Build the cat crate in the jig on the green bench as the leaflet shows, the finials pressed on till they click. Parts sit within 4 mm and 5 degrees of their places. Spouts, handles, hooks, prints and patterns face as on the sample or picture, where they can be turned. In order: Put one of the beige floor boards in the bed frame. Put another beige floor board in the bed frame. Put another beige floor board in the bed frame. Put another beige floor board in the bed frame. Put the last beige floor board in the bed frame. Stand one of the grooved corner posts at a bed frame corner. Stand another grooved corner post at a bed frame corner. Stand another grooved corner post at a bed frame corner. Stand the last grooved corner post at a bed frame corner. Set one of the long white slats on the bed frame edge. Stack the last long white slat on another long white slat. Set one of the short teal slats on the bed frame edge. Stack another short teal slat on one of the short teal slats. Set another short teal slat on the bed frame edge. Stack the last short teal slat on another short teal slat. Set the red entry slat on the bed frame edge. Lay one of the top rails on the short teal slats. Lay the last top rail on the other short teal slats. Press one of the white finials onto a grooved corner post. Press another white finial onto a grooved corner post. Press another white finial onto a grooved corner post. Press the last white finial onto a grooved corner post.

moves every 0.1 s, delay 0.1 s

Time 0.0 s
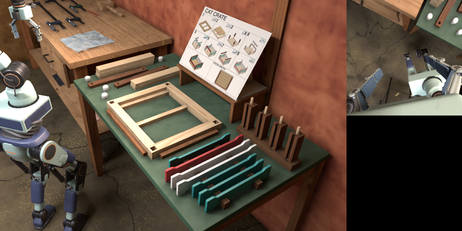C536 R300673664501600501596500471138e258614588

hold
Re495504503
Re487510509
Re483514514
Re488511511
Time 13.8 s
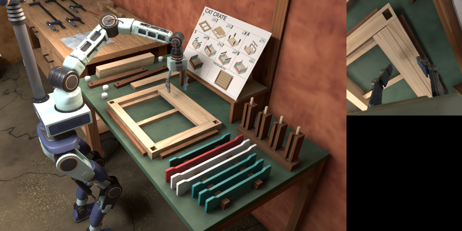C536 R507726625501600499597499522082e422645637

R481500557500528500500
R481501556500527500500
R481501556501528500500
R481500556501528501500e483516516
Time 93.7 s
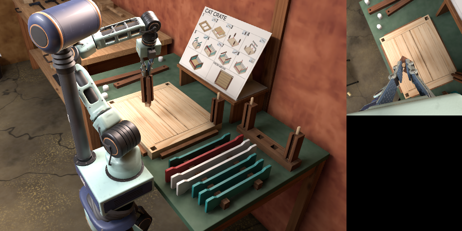C536 R467676576487594530589498545012e403632514

R447500533500473501500e500501502
R449500534500473501500e509485494
R449501535501473501500e519474491
R449502537501473501500e520484501
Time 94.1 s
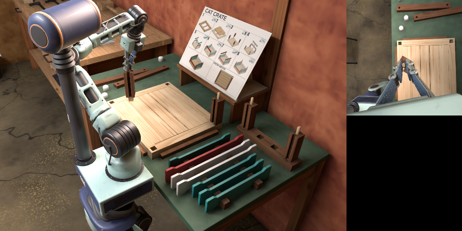C536 R444676589476595521564500577012e403633515

R453508536502475501500e514503516
R458520534502478501500e508516523
R468527527501483501500
R480528518501489501500
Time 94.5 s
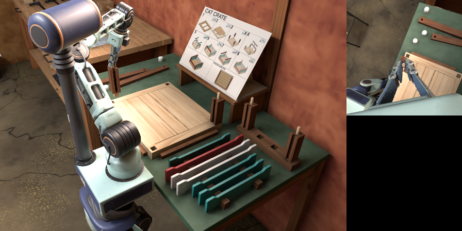C536 R424680604469595510531500595012e410633520

R490524510501494501500
R497515504
R500507502
R501503501
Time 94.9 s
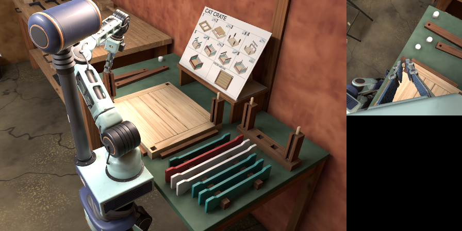C536 R417690609468594507519500598012e410638524

hold
hold
hold
hold
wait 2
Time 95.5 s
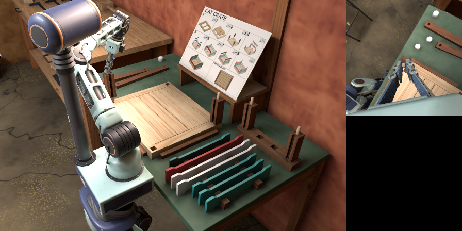C536 R418691609468594507520500598012e409638524

R499503499
R499506498
R499507498
R499507499
R500508499
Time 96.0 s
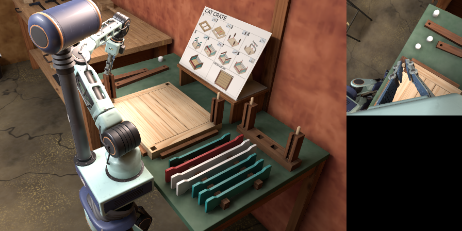C536 R417693609468594507520499598012e408638524

R500509500
R500510500
R500514500500500499500
R499517500
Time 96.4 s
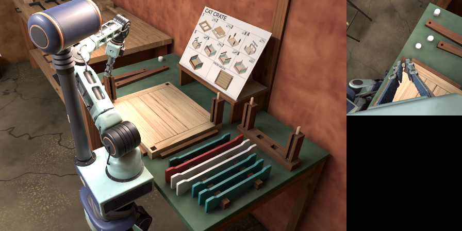C536 R418695609467594508520499598012e408639524

R499518501
R499520501
R500521501
R500520501
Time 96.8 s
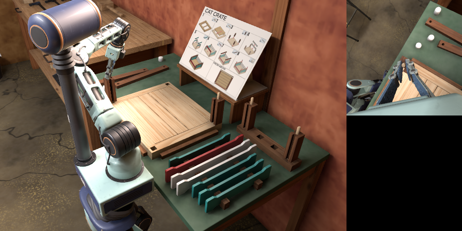C536 R417699609468594508520498598012e406640524

R499520501
R499521500
R499524500
R499525500
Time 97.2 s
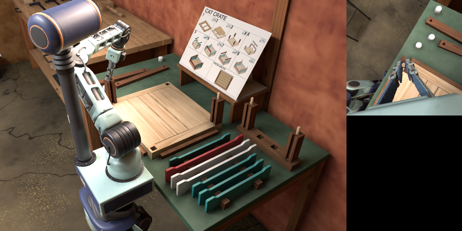C536 R418701609467594509519498598012e406641524

hold
hold
R499513500499500499500
R500502500500500500500e497500498
R500500500
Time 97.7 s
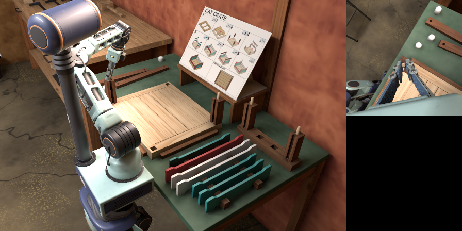C536 R418701609467594509519498598012e406641524

hold
hold
R500500500501500500513
hold
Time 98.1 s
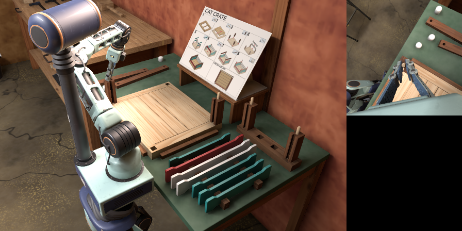C536 R418701609467594508519498598012e405641523

hold
hold
R500497500
R500491500
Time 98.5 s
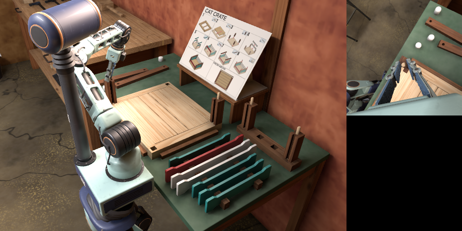C536 R418701609467594509519497598024e405641523

R506479498
R517466494499500498500
R533461490498500496500
R547466486498500495500
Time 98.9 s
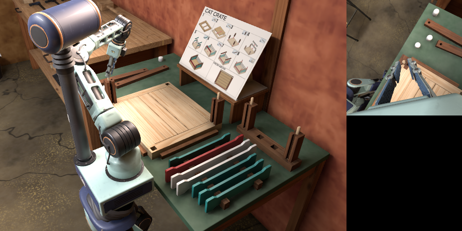C536 R421692607468594509519497598025e408637523

R555478484498500495500e522482499
R558490482498500494500e520485499
R559498482498500493500
R559500482498500492500
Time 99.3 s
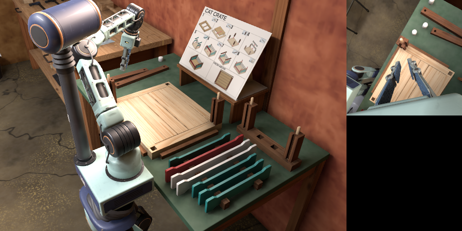C536 R444682601476597506519498598025e417630523

R560500482498500493500
R559500482498500493500
R560501482498500493500
R560501482498500492500e518503510
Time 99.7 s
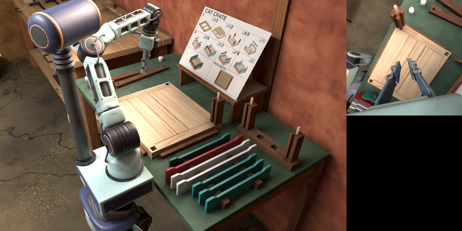C536 R470682593486599504519499598025e425628525

R560500482498500492500e519504511
R559500482498500493500e521503510
R559500482498500493500e523503510
R560500482498500493500
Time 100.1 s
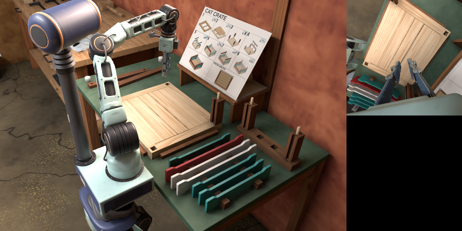C536 R496682585496600501519500598025e434629530

R560500482498500492500
R560500482499500492500
R559500481499500493500
R560501482498500493500
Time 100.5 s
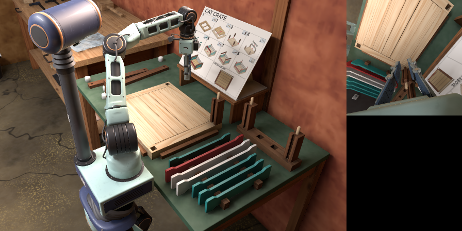C536 R522681578506600498519500598025e446630533

R559501482498500492500e531509507
R560500482499500492500e531509505
R560500481499500492500e534508503
R561500481499500492500e536508501
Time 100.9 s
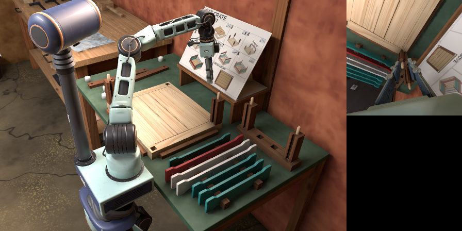C536 R548681570516599495519501598025e461633536

R559500482499500493500e536509498
R560500482499500492500e538510497
R557504483499500493500e537511495
R552509484499500493500e532513496
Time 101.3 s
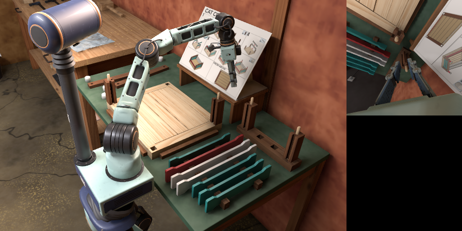C536 R575681562527596493519502598025e478637535

R542515487500500494500
R527521493500500496500
R513520497
R504514499
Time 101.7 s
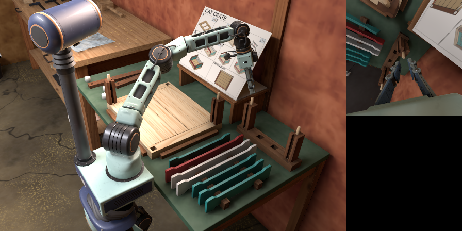C536 R593688557533594492519502598025e490643534

R500506500
R499502501
R499501501500500499500
hold
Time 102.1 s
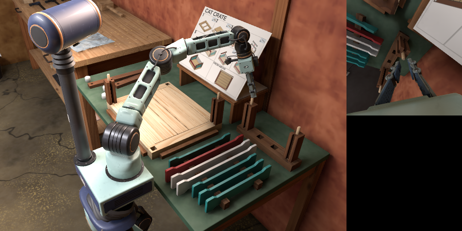C536 R594691556534594492519502598025e490644535

R500499500
hold
hold
hold
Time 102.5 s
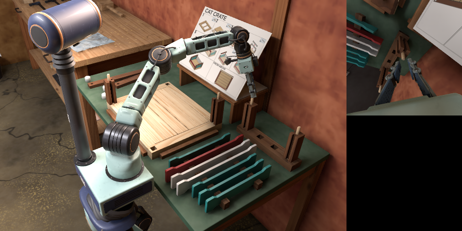C536 R594691556535593492519501598025e489644535

R500509500
R500518499501500500500
R500523499
R500521499500501500500
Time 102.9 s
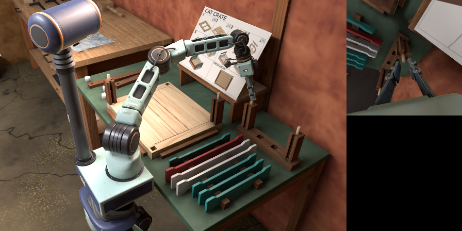C536 R594696556535594493519500598025e488645536

R500516500
R500510500
R499504500
R500501500
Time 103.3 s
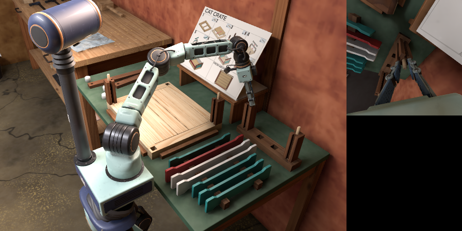C536 R594702556535594492520501598025e487647538

hold
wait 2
R500500500500500500475
hold
hold
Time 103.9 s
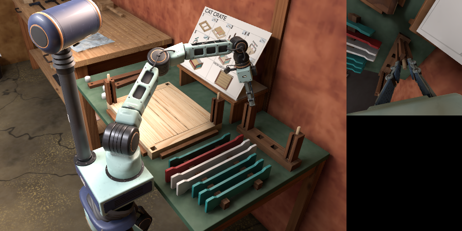C536 R594702556535593492520501598024e487647538

hold
hold
hold
R500496500
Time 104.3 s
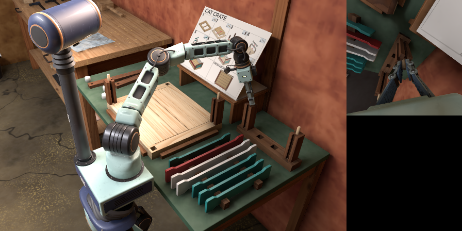C536 R594703556535594492520501598012e487647538

R500489500
R499477500
R498463499500501500500
R489457496500505500500
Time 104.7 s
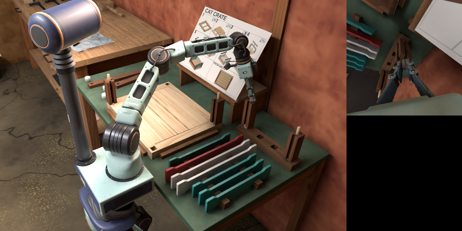C536 R594696556535593492520501598012e488645537

R474461490500510500500
R459473486500516500500e465488506
R448487482500521501500e455494511
R442497481499523501500e450498512
